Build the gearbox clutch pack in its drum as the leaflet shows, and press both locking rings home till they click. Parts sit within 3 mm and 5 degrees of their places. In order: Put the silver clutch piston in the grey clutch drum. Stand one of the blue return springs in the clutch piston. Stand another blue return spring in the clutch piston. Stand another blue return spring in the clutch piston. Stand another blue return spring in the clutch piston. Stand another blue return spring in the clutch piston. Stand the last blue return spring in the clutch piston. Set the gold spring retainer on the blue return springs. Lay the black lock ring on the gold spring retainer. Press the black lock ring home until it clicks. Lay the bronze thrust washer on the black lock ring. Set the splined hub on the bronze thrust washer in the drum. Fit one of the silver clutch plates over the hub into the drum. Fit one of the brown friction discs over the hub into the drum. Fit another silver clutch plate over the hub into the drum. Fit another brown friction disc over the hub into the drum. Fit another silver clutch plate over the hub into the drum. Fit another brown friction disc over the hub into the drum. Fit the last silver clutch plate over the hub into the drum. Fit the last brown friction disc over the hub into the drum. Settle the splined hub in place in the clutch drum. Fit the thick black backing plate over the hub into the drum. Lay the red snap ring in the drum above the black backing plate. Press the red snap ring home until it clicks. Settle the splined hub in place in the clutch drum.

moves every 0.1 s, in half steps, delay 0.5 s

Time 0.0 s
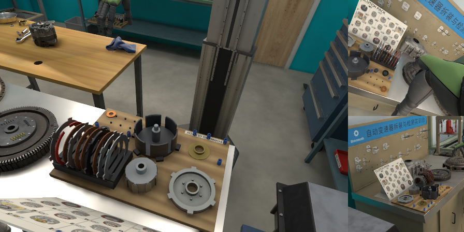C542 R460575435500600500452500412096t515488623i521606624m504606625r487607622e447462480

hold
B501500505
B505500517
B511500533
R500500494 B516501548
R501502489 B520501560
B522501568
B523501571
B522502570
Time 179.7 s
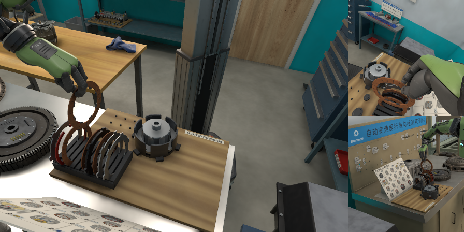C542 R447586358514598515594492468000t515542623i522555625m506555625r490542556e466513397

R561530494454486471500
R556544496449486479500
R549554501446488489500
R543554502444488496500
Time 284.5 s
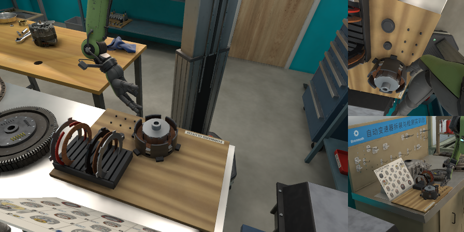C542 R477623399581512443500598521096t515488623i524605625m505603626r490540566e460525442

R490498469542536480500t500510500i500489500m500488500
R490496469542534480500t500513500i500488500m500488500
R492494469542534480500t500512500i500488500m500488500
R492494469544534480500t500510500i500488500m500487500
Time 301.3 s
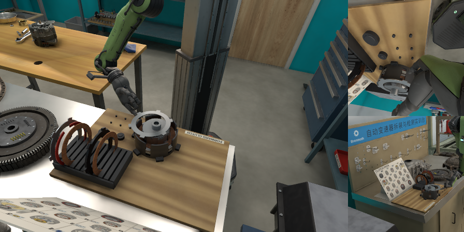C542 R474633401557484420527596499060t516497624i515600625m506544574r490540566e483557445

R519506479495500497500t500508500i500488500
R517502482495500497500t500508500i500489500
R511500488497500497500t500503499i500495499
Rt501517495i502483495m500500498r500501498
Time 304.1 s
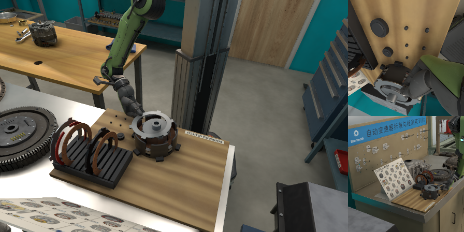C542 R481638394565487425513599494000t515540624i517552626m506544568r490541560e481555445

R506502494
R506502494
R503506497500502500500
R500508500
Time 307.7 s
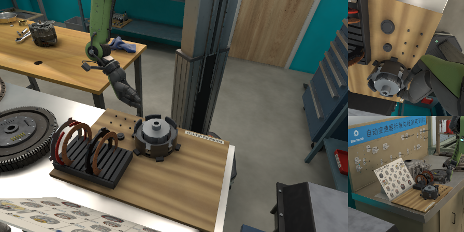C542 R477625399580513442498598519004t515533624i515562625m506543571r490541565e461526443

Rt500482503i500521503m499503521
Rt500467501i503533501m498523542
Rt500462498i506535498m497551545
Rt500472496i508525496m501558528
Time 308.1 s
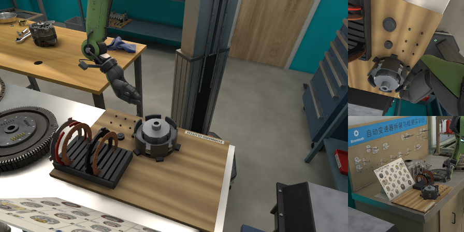C542 R477623399582511444499598519004t515533624i516561625m506543574r490540566e460526442

Rm502538508
Rm502519500
hold
hold
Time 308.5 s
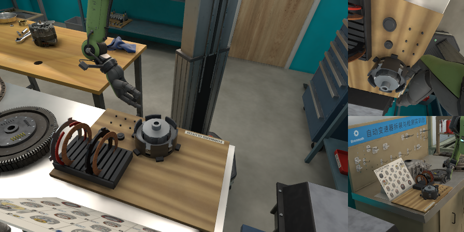C542 R477623399582511444499598519046t515509627i517587628m505554608r490540566e460526442

R494500489508512493500t500508501i500496501m500495500
R490500476520524485500t500516501i500488501m500488500
R488498468530532482500t500515501i500488501
R485496465538534480500t500512500i500488500m500489500
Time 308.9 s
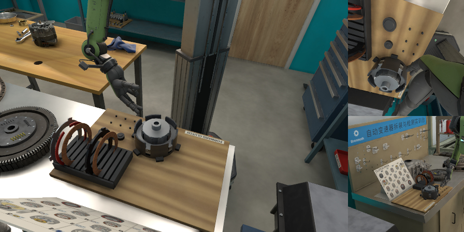C542 R477623399582511444499598519096t515489623i524606624m506605625r490540566e460526442

R485494465542534480500t500512500i500489500m500488500
R485494467542534480500t500514500i500489500m500488500
R487492466543534482500t500513500i500489500m500488500
R487490466543534482500t500510500i500489500m500488500
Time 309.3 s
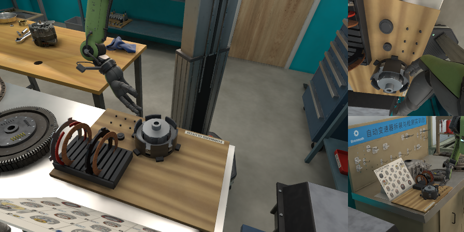C542 R476623395576511436509596528083t515500624i524597626m506598626r490540566e461527441

R487490466541532483500t500509500i500488500m500488500
R488488468541534485500t500509500i500487500m501487500
R488488468541534485500t500510500i500487500m501487500
R488486468543532484500t500511500i500488500m500487500
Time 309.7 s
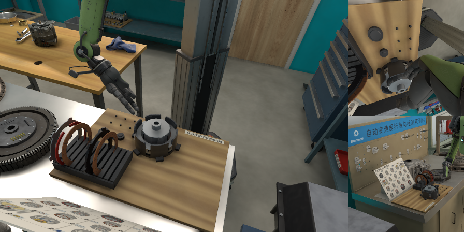C542 R472623387561523424532581550053t515515625i524583626m506584626r490540566e460525435

R490488468544532486500t500503499i500497499m500498499
R489486466543534489500t501511497i499493498m499494498r500500498
R490482468543534489500t500502499i500498499m500498499r500499500
R490480469543534489500t501509498i499494499m500493499r500500499
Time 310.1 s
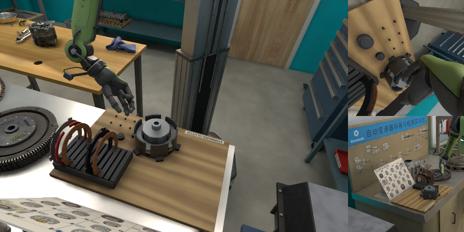C542 R468621380545541421554558561027t515526625i524568626m506568626r490540566e460522428

R492482469543534491500t501513495i499492498m500492497r500500497
R492482469541536491500t502517493i498491497m499491496r500500497
R494482468540538494500t499494502i501503501m500502501r500500502
R496480468540538494500t500493503r500500501
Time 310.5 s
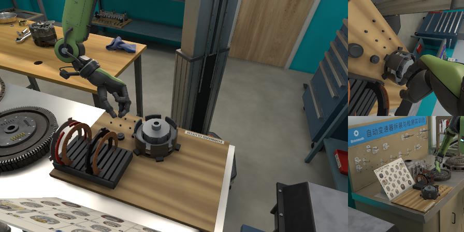C542 R465618372530564429576529558005t515538623i523558624m506558624r490540565e460518419

R496482468538540494500t499491504i501504502m501505503r500500503
R496486468537544497500
R498488467537546499500
R500488466535546499500m500501500
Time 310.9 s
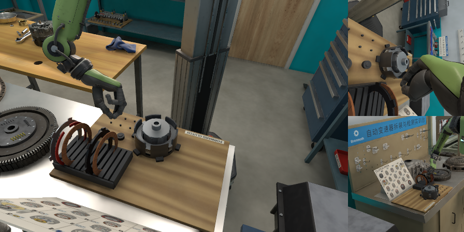C542 R463616367520580443589510545000t516545620i523554624m506552622r490540563e461516413

R500488468534548500500
R501488470534548500500
R500488475529542499500
R500492479523534501500
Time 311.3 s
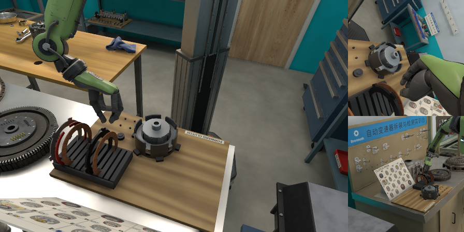C542 R461612360507594467599497513007t515535625i524558626m507557626r490540566e463513406

R500496487513520500500
hold
hold
hold
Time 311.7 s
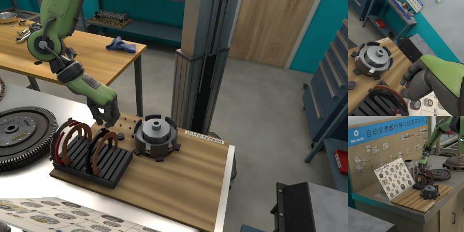C542 R461610355500599487598498482008t515535625i524558626m507558625r490540566e464511402

R500500500
R499502498
R499514498492500502500
R501526496485500505500
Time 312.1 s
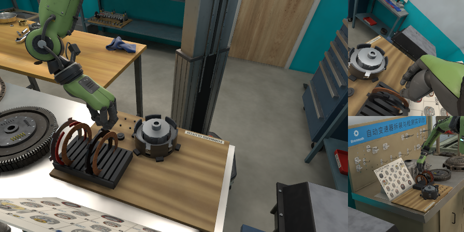C542 R461610353498600495595500470008t515535625i524558626m507558625r490540566e465509400

R501532497480500509500
R501530497480500509500
R502528499481500506500
R501524497485500505500
R501520497489500504500
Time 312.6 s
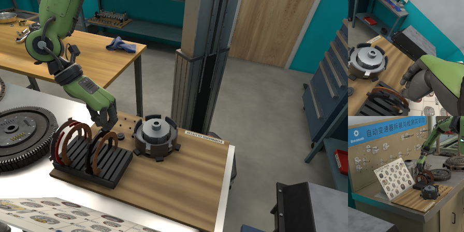C542 R461611353498600493595500470008t515535625i524558626m507558625r490540566e465511401

R503516497490500503500
R503516497490500503500
R504516499490500503500
R502510499492498502500
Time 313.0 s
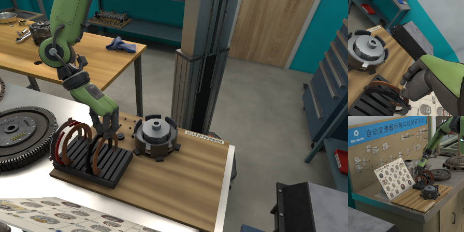C542 R461618352493597477595500470008t515535625i524558626m507558625r490540566e464516407

hold
R500500500500500500500
hold
Rt500505500i500495500m500496500
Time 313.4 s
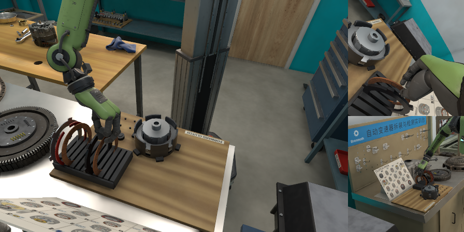C542 R462621351490595470595501470007t515536625i524558626m507558625r490540566e464520410

Rt500506500i500494500m500495500
Rt500506500i500493500m500495500
Rt501503499i500498499m500499500
Rt501507497i499496498m499498498r500500499
Rt502512495i498495497m499496497r500500497
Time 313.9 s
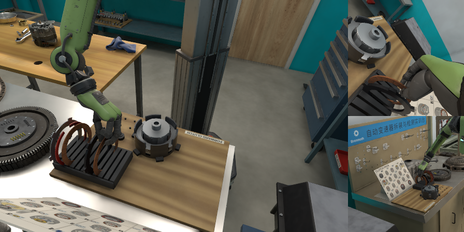C542 R462622351489594468596501470007t515536625i524558626m507558625r490540566e464520410

Rt501513495i498494497
Rt501512496r500500497
Ri499494498r500500497
hold
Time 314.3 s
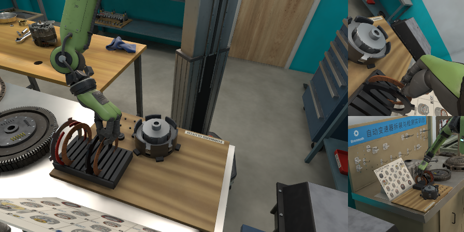C542 R462622351490594468596501470000t514539625i524553626m507554626r490540566e464520410

Rr500500497
hold
Rr500501497
hold
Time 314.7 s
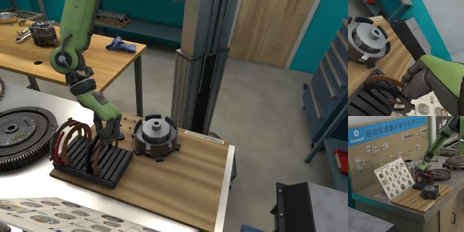C542 R462622351489594468596501470000t515540624i524554625m506554625r490540562e464520410

hold
R499486498508500498500t502517494i498491497m500493497r500501499
R497472497515500495500t503522490i497489495m500491495
R495462497519500494500t503522491i497488495r500501499
R494456495521498493500m499490495r500501499
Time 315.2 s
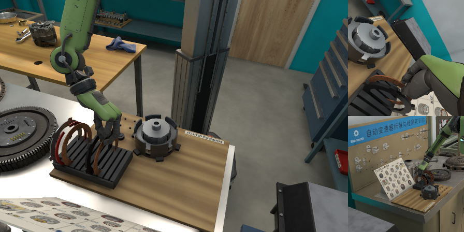C542 R462622351490594468596501470000t515540624i524553626m506554625r490541558e464520410

R501454491517492495500t502522491
R512458484510484497500
R529472474496470501500
R542482468483460505500
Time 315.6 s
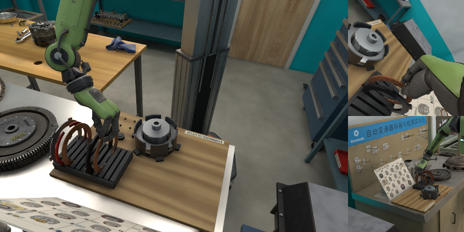C542 R461619350492596475595500470000t515541624i524553626m507554625r490542557e464517408

R547492470475454506500
R545496477471454507500
R540502487468454506500
R534506494468454506500
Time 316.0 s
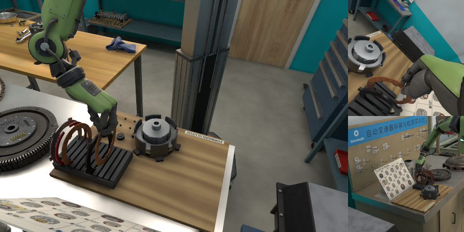C542 R462610348496599483598500479000t515541624i525553625m507554625r490543556e465511401

R530510501469454508500
R527512506467454508500
R526516511465456509500
R523518514466458511500
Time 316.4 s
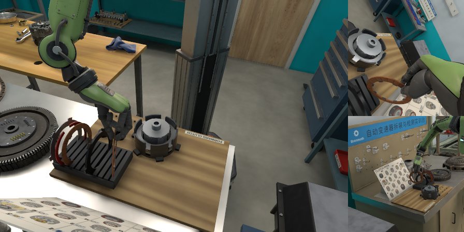C542 R472608341500594465599504512000t515541624i525553625m507554625r490543556e467508396

R519520519466458511500
R514520523466458513500
R511520528467458515500
R510522531466458517500
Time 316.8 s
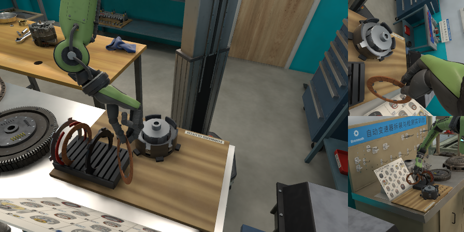C542 R480611341512581443588518544000t515541624i525553625m507554625r490543556e467508397

R508522531466458517500
R505522534466460519500
R504522539466460519500
R504522541466460517500
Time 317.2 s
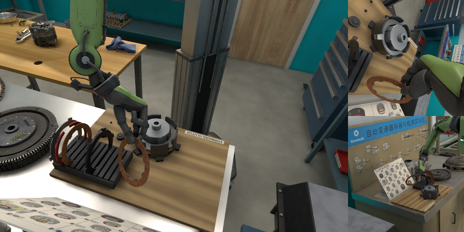C542 R483614345523568431571537560000t515541624i525553625m507554625r490543556e466509399

R505522542466462517500
R506522544466464517500
R504518547467464517500
R499516551469462514500
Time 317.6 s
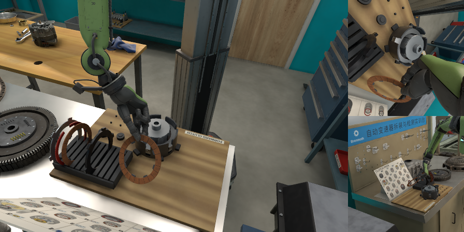C542 R485618351537554424545561565000t515541624i525553625m507554625r490543556e464511404

R490512556468462510500
R483506558467462502500t504522491i496488495
R472498565465464494500
R467494575461468489500
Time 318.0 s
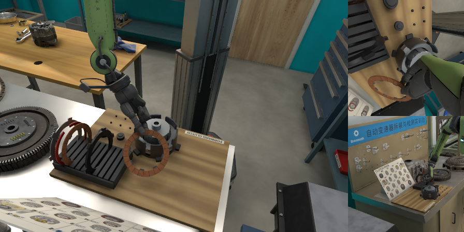C542 R487623361552540425519580557000t515541624i525553625m507554625r490543556e461515412

R470504585455478491500
R479516584454488494500
R493526569459496496500
R502530547468500500500
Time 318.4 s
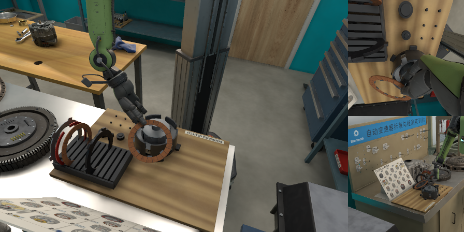C542 R485624373570526434502592539000t515541624i524553625m507554625r490543556e460520423

R505522522481502500500
hold
hold
R500500500
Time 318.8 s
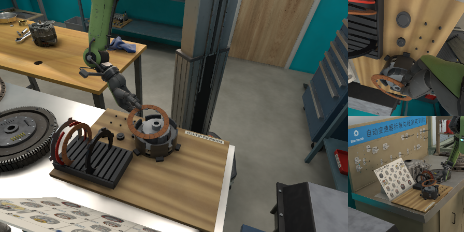C542 R479625391580502440504600509000t515540624i523553626m507553625r490543556e463531440

R501502502t503523490
R507514508496506495500
R512528513491514490500
R514538510491520486500
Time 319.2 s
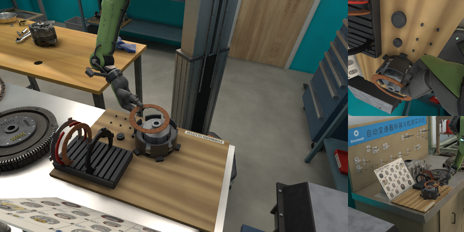C542 R480628395579495439504600496000t515540625i523553626m507553624r490543556e469541446

R511538509493522485500
R513532508495520485500
R517526507496516487500
R512514505497510490500
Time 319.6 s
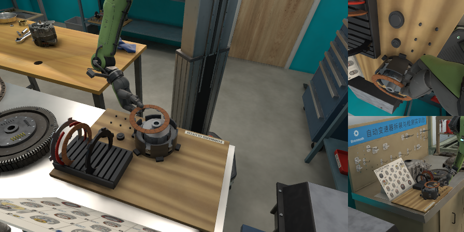C542 R481630396577492437506600495000t515540624i523553626m507553624r490543556e470542447

R507506502t503523490i498490496m499491496
hold
R504500499500498500500
hold
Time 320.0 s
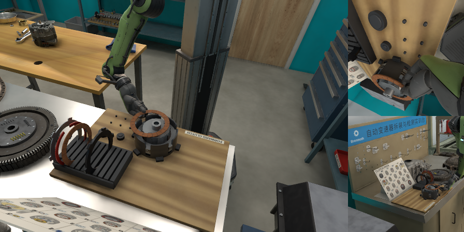C542 R483637397565481427515598488000t515540624i523553626m507553624r490543556e483557446

hold
Rt502519493i498493497m499493497
Rt501506498i499498499m500498499
Rt500499500i500501500m500501500
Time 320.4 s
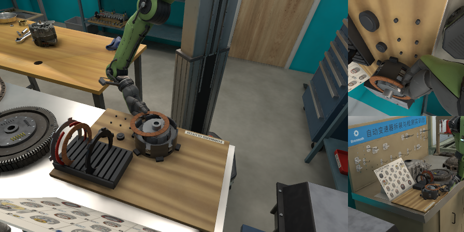C542 R484638398562479424517598487000t514540625i524552625m507553625r490543556e488561444

Rt500498500i500502500m500502500
Rt500498500i500504500m500504500
Rt500497499i500505500m500505500
Rt501494499i501510500m500506500r500498504
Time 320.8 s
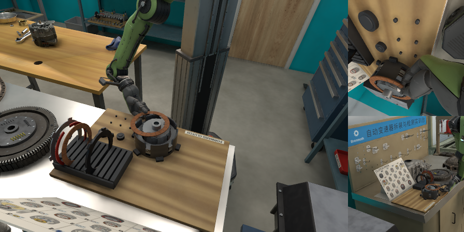C542 R484638398562479424517598488000t514539625i523552625m507553625r490543556e488561444

Rt501496499i501511501r500499505
R499500498t501498500i501511501m499503500r500499505
Ri501510502r500499506
R499500498i501508502r500499505
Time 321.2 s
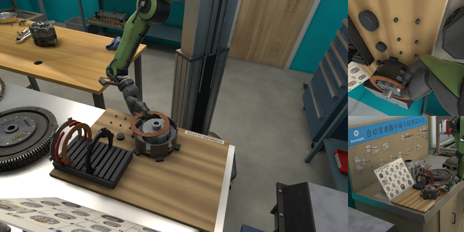C542 R484638398562479425517598487003t514536625i523553624m507556625r490543556e488561444

R494502506503500501500
R486502515505500503500i501506502
R476492524506498505500i500501501
R474480529501496502500i500496500
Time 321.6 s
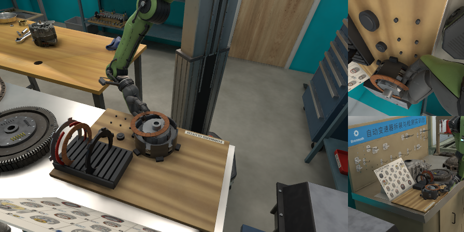C542 R484638398562479425517598487014t515532624i523560624m507561625r490541561e488561444

R479468521496492499500i499494499
R489462512492490496500
R497474503494492495500
R500490500i500499500
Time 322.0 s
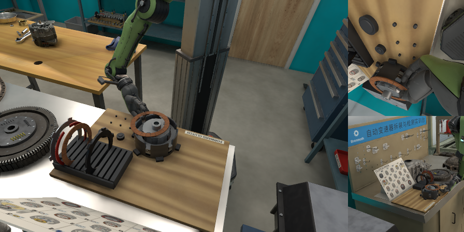C542 R482639400563482424516598490017t515532624i524567626m506562625r490540566e487561445

hold
hold
Rt500499501i500502501m500499500
Rt499490502i499513503m499493496
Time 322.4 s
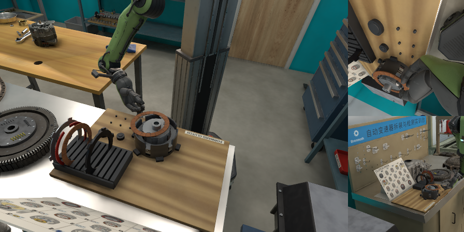C542 R478632404567479429518598488014t515532624i523562625m506562625r490540566e483557447

Rt500474502i498529502m499482477
Rt500463499i495537498m500484461
Rt501466497i495531496m501492462
Rt500479496i494517496m501500474
Rm500500488
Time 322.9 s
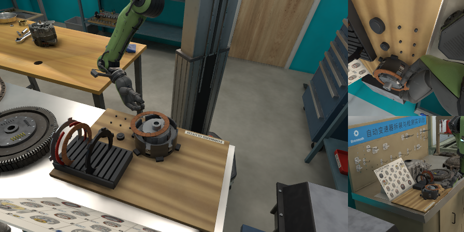C542 R478632404567478429518597487015t515531625i524563626m506561625r490540566e483557447

Rm500499494
hold
R497502499501500502500t500513502i499492502m500500499
R494506495502502506500t500517502i499489502
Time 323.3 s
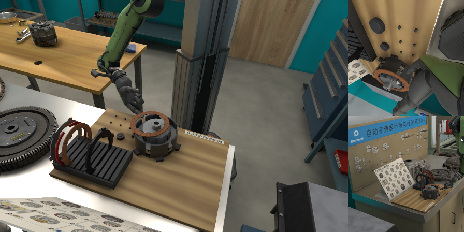C542 R478632404567478429518597487065t515493625i519603625m506544583r490540566e483557447

R491510492502502508500t500516501i500489501
R489514491502504508500t500510500i500489500
R489514491505504509500t500511500i500490500
R489514493505504509500t500514500i500489500
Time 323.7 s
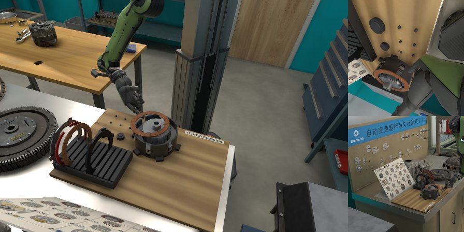C542 R478632404567478429518598487071t515489623i516605624m506543574r490540566e483557447

R493514492504504507500t500512500i500489500
R500516487502504506500t500509500i500489500
R507514483t500508500i500488500
R513508481t500508500i500487500
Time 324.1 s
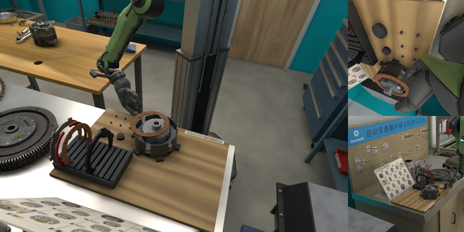C542 R476634402567483427513599489044t515507625i515590626m506543574r490540566e483557446

R517504482500498500500t501504499i501493499
R517500482t500502500i500496500
R512500486500498500500t500505499i500493499
Rt501514496i501485496m500500497r500500498
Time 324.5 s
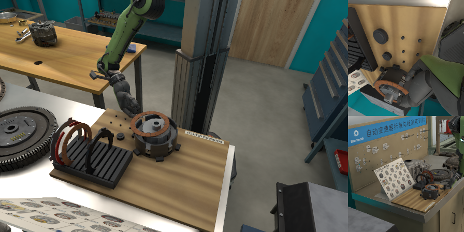C542 R475638400566488425508599491024t515521625i515576626m506543574r490540566e483558445

R502500499t500503499i500497499m501500500r500500501
Rt500497501i500505501m500500501r500500501
Ri499509502
Rt500496501i499504501
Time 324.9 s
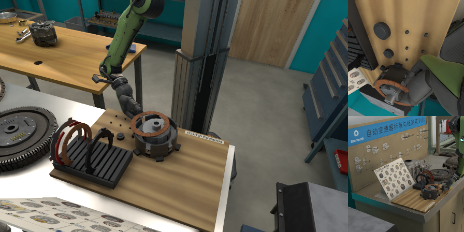C542 R479638396566488426508599491013t515527624i516567626m506543574r490540566e483557444

hold
hold
hold
R498502501t500505500i500496500
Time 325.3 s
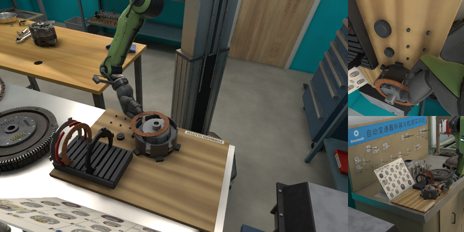C542 R479638396566488426508599491007t515531624i516563625m506543574r490540566e482556445

hold
Ri501495500
Rt500504500i501495500
Rt500503500i501495500
Rt500503500i500495500
Rt500504500i500495500
